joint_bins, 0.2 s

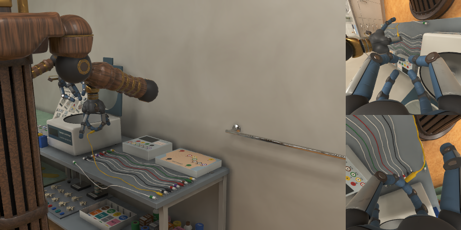R joints -4 70 -87 94 70 -94 -13, 490 247 185, 0 0 -100, -33 94 0, 0, tips 0 -7 164, 124 0 173, 0 8 164, -133 0 168. L joints 89 62 -72 104 111 -102 -26, 523 446 348, -1 -71 -71, -70 50 -50, 44, tips 0 32 179, 32 0 178, 0 -32 179, -32 0 178. Torso joints 433. Base. Camera -650 -1413 755, 71 66 -24, 68 -73 -1

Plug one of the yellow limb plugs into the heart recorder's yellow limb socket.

128 124 133 128 124 123 180 0 128 129 128 127 128 129 128 127 127 134 128 131 128 128 128 130 128 129 130 58 128 128 128 128 128 128 128 128 128 128 128 128 127 128 128 128
